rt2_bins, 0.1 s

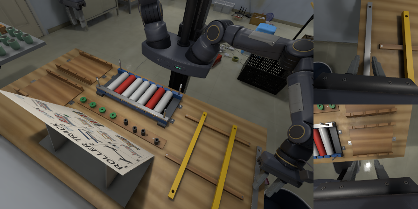R 423 -382 1063, 0 0 -100, 3 -100 0, 45. L 604 580 836, 54 -1 -84, 0 -100 1, 32. Camera 878 279 1372, -57 -27 -77, -50 86 7

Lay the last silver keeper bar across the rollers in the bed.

0 128 128 128 128 128 128 151 127 127 128 128 130 129 180
